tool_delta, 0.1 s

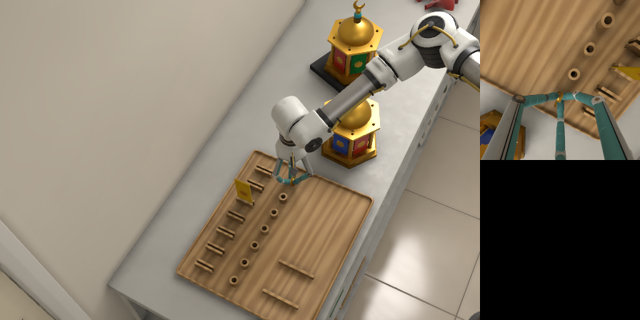R 34 1395 853, 0 100 0, -88 0 48, 3, tips 0 -9 199, 6 4 198, -5 5 199. Base. Camera 2274, -7 83 55, 100 8 0

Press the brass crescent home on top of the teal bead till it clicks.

R500500499500500500497t500509497i493495497m510492495 B500500500
